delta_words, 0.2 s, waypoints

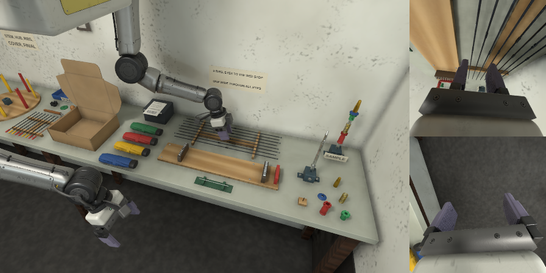R -238 644 356, 40 91 -14, -32 0 -95, 94. L 89 667 794, 33 94 -11, 32 0 95, 38. Base. Camera 742, 0 65 76, 100 1 0

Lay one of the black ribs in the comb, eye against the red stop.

R near 1 tipaway 0 L right 2 down 16 away 6 tipaway 0 close 24
